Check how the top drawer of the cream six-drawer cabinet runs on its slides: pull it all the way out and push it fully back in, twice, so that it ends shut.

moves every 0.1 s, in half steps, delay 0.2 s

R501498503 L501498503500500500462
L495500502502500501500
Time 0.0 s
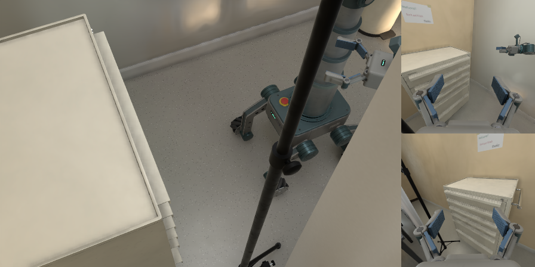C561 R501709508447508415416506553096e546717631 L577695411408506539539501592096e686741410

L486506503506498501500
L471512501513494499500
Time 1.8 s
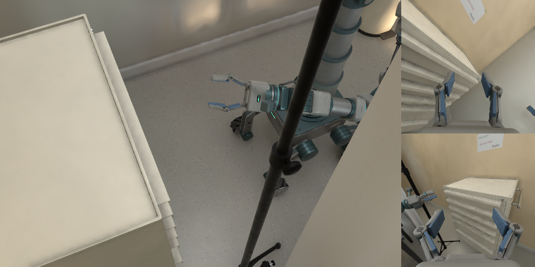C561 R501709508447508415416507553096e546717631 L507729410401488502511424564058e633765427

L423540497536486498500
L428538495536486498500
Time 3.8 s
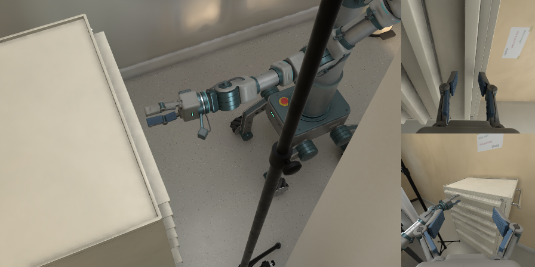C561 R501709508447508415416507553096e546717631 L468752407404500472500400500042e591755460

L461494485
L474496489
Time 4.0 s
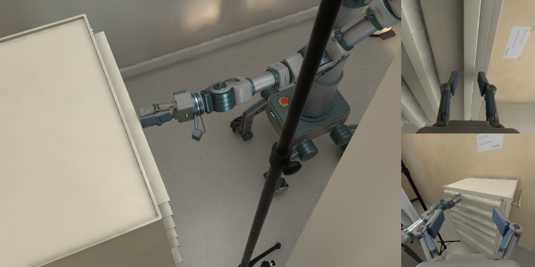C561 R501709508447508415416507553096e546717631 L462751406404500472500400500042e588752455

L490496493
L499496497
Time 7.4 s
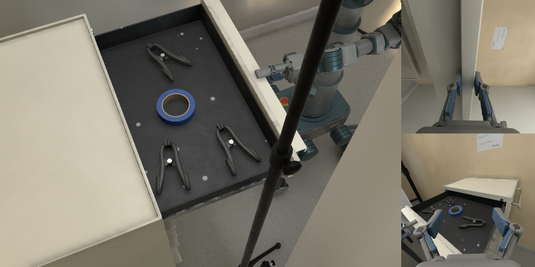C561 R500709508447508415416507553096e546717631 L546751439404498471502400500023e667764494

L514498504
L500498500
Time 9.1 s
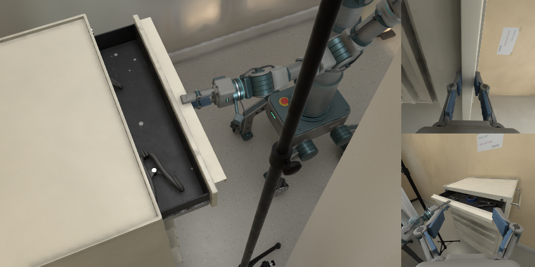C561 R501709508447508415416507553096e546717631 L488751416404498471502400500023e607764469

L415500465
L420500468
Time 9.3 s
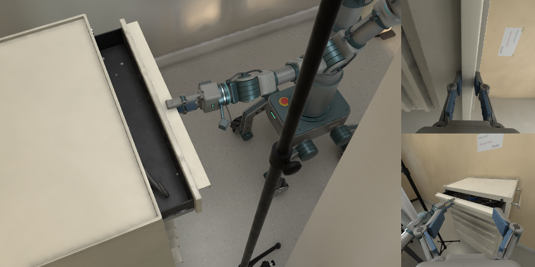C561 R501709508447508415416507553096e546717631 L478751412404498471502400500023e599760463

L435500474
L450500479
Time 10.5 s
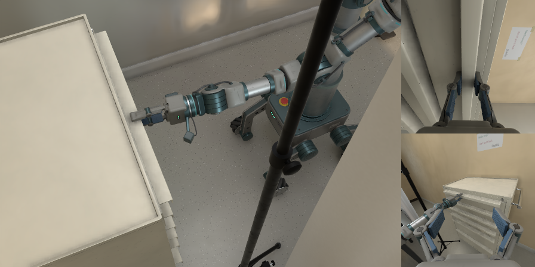C561 R500709508447508415416507553096e547717631 L463751406404499472501400500023e592755455

L596498539
L593498538
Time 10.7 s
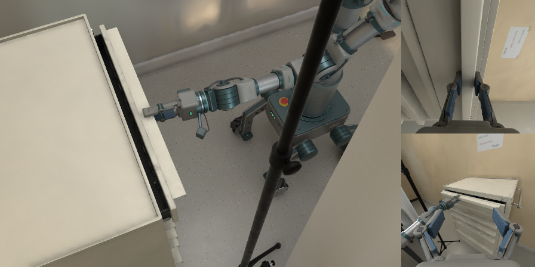C561 R501709508447508415416507553096e547717631 L474751410404499472501400500023e600761463

L593498538
L593498538e568520555
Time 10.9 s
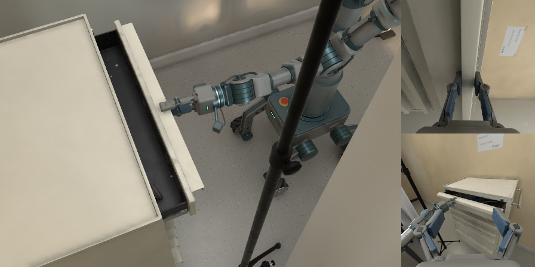C561 R501709508447508415416507553096e547717631 L484751414404499472501400500023e608765471

L594498539
L596498539
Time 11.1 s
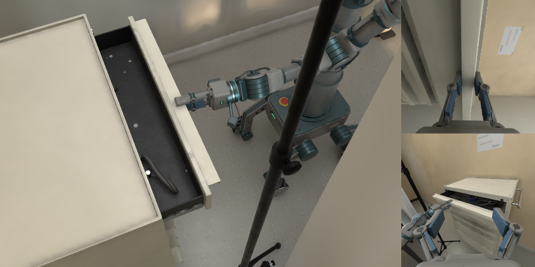C561 R501709508447508415416507553096e547717631 L494751418404499472501400500023e616767476

L594498539
L594498539
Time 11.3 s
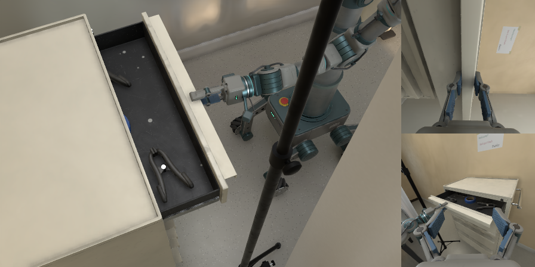C561 R501709508447508415416507553096e547717631 L505751422404499472501400500023e625769482

L594498539e584496543
L594498539e590492539
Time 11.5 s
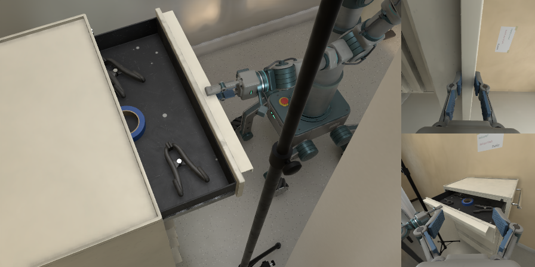C561 R501709508447508415416507553096e547717631 L515751426404499472501400500023e635769487

L593498538e588486538
L589498536e584480536
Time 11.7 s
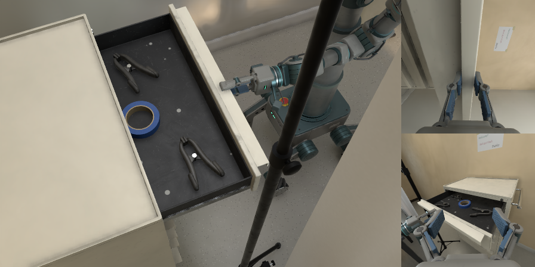C561 R501709508447508415416507553096e547717631 L525751430404499472501400500023e646769490

L573498532e571478528
L557498525e556480522
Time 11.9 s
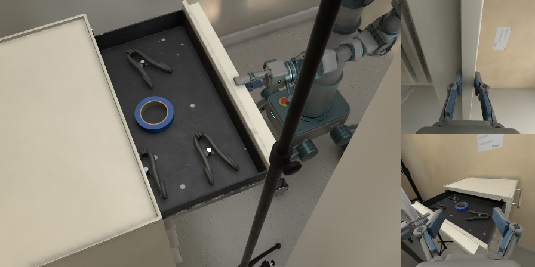C561 R501709508447508415416507553096e546717631 L535751434404498471502400500023e657767493

L539498517e533484519
L524498510e517488516
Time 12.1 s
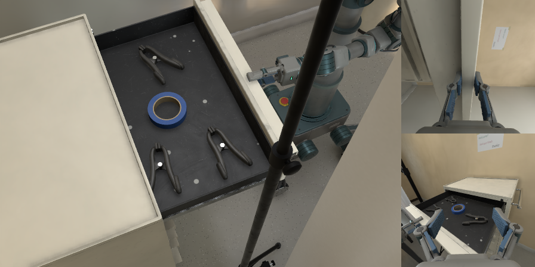C561 R501709508447508415416507553096e546717631 L543751437404498471502400500023e664765494

Le503492512
L513498506
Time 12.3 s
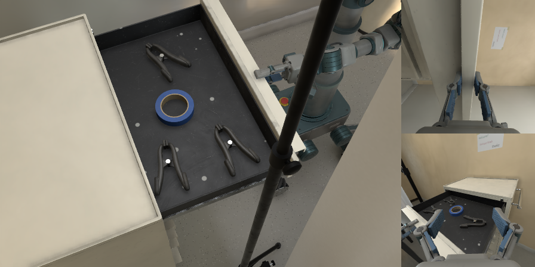C561 R501709508447508415416507553096e546717631 L546751438404498471502400500023e666764494

hold
hold
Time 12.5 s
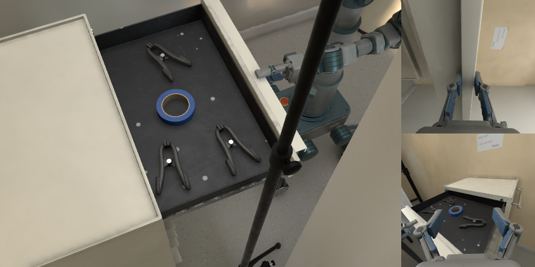C561 R501709508447508415416507553096e546717631 L546751438404498471502400500023e667764494

L496498500
L475498492
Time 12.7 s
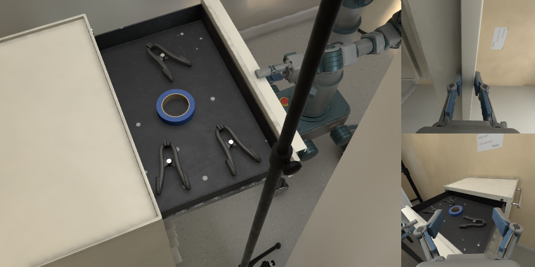C561 R501709508447508415416507553096e546717631 L546751438404498471502400500023e667764494

L444498478
L417498466
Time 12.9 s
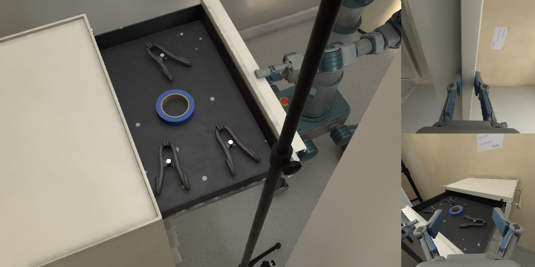C561 R502708508447508415416506553096e546717631 L544751438404499471501400500023e663765494

L399498461
L397498460
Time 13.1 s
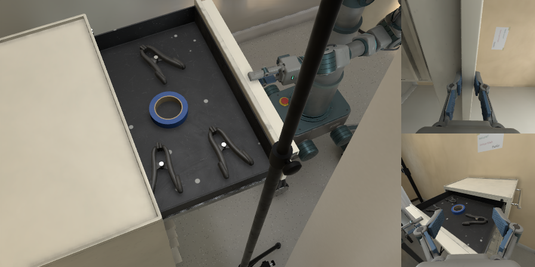C561 R502709508447508415416506553096e546717631 L535751434404499471501400500023e652767493

L399498461e393508460
L401498462e400502455
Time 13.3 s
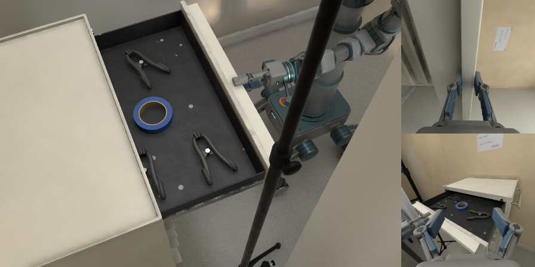C561 R501709508447508415416507553096e546717631 L523751430404499471501400500023e640769490

L402498460e402492455
L400498459
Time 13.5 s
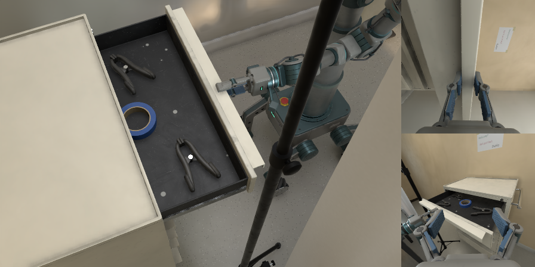C561 R501709508447508415416507553096e546717631 L512751425404499471501400500023e629769484

L400498459
L400500459
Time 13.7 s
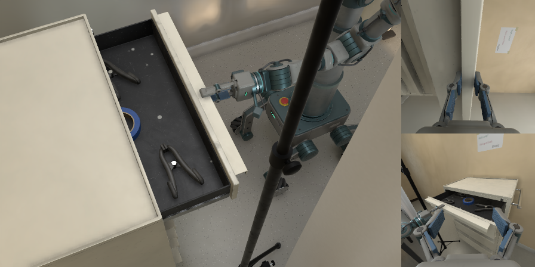C561 R501709508447508415416507553096e546717631 L501751421404498471502400500023e619768479

L402500460
L402500460
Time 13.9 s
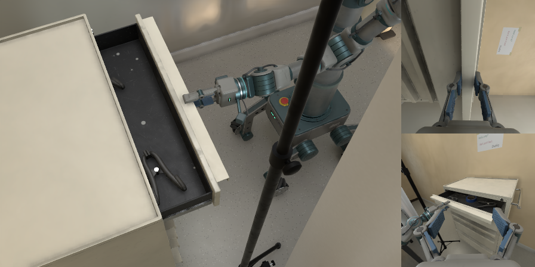C561 R501709508447508415416507553096e546717631 L489751416404498471502400500023e609765472

L405500463
L410500466
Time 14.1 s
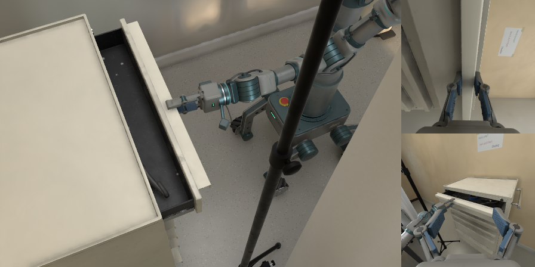C561 R501709508447508415416507553096e546717631 L478751412404498470502400500023e600761465

L426500470
L444500478
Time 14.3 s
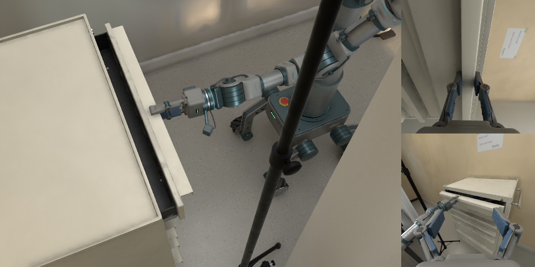C561 R501709508447508415416507553096e546717631 L467751408405498470502400500023e592756457

L464500487
L482500492
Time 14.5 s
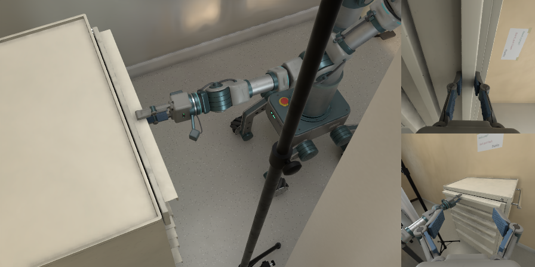C561 R501709508447508415416507553096e546717631 L460751405405498470502400500023e588751450

L494500498
hold
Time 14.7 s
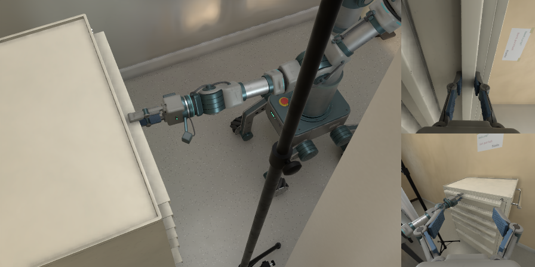C561 R501709508447508415416507553096e547717631 L458751404404498471502400500023e586749447

hold
hold
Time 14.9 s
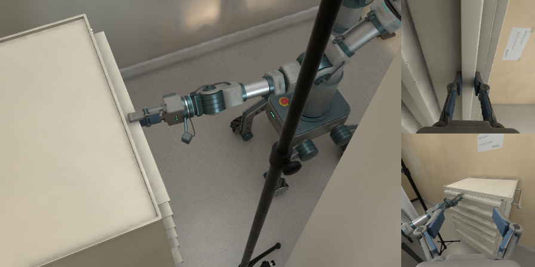C561 R502709508447508415416507553096e547717631 L458751404404498471502400500023e586748446

L494500498500502496517
hold
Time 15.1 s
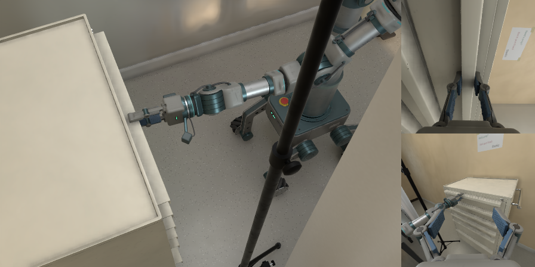C561 R501709508447508415416507553096e547717631 L458751404404498471502400500023e586749446

hold
hold
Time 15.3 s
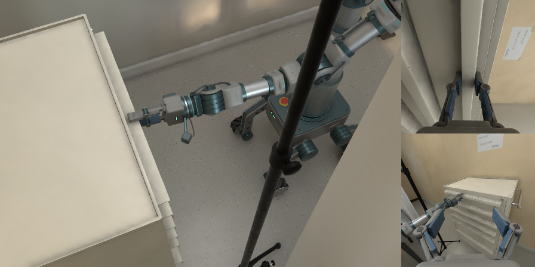C561 R501709508447508415416507553096e547717631 L457751404404499472501400501037e586748446

L509494499500500500540
L525494508502500501540
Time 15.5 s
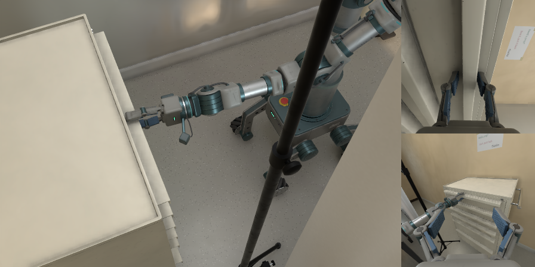C561 R501709508447508415416507553096e547717631 L457751404404500472500400500040e585748446

L545496517502500501540e527534544
L570496526500500500532e545548563
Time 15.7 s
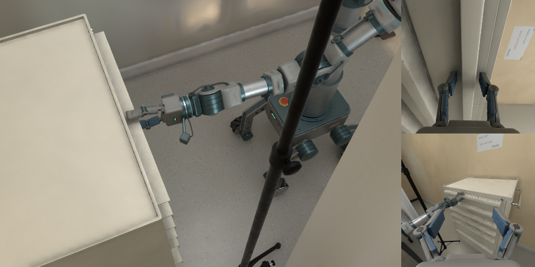C561 R501709508447508415416507553096e546717631 L459751405404500472500400500064e586749448

L588496534e557552575
L592496535e559544569
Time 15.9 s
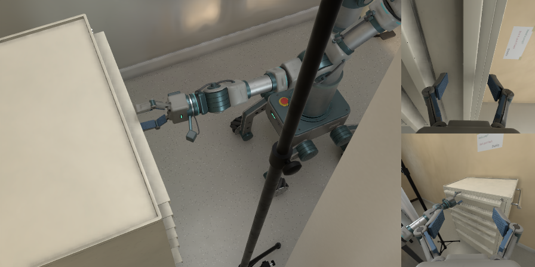C561 R501709508447508415416507553096e546717631 L466751407404500472500400500096e591755456

L580494528e553534553
L557494520e539522532
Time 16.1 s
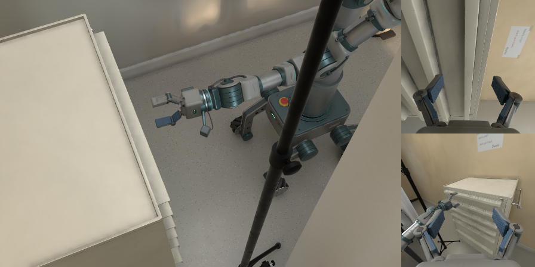C561 R501709508447508415416507553096e546717631 L476751411404501472499400500096e598760464

L534496512
L515496506
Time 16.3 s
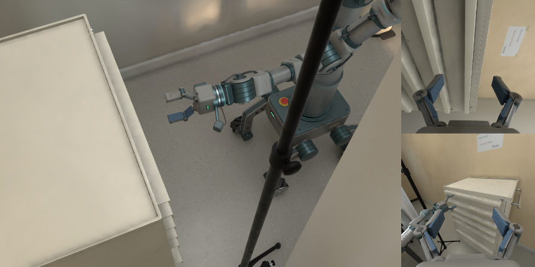C561 R501709508447508415416507553096e546717631 L482751414404501472499400500096e603763469

hold
hold
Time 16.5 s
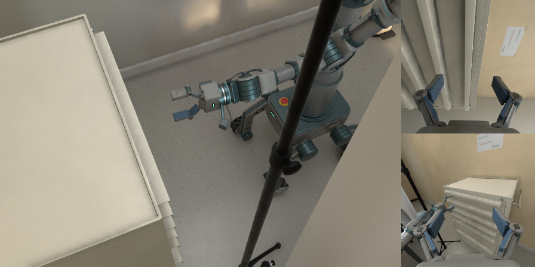C561 R501709508447508415416507553096e546717631 L484751414404500472500400500096e605763470

L503496499
hold
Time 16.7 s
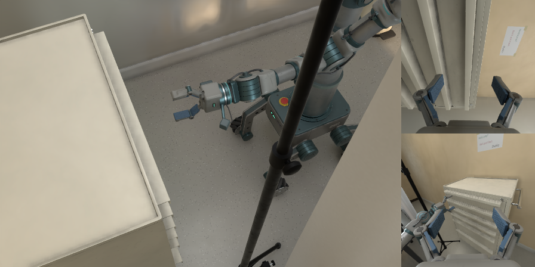C561 R501709508447508415416507553096e546717631 L484751414404500472500400500096e605763470

L504494500
L505494498
hold
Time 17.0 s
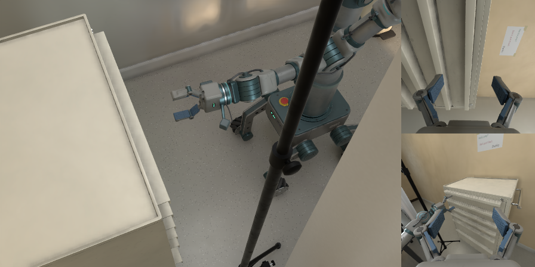C561 R501709508447508415416507553096e546717631 L484751414404500472500400500096e605763470

L503496499
hold
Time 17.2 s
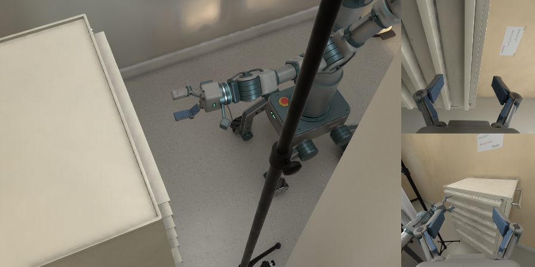C561 R501709508447508415416507553096e546717631 L484751414404500472500400500096e605763470

hold
hold
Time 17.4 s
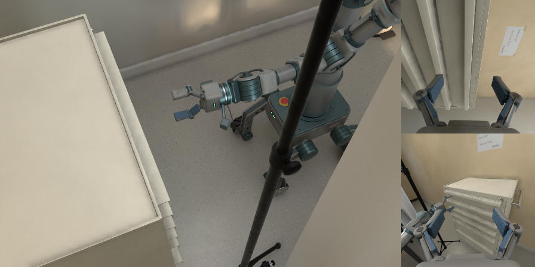C561 R501709508447508415416507553096e546717631 L484751414404500472500400500096e605763470

hold
hold
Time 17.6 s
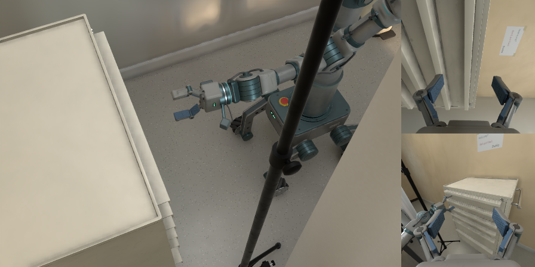C561 R501709508447508415416507553096e546717631 L484751414404500472500400500096e605763470

hold
hold
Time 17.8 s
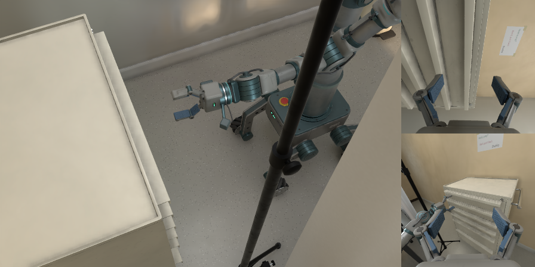C561 R501709508447508415416507553096e546717631 L484751414404500472500400500096e605763470

hold
hold
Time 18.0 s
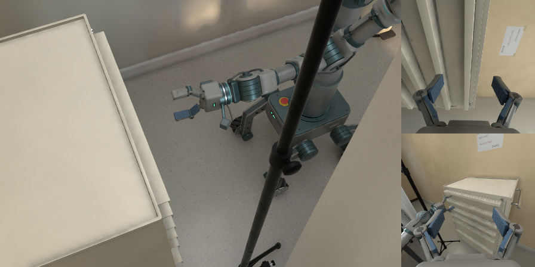C561 R501709508447508415416507553096e546717631 L484751414404500472500400500096e605763470

done
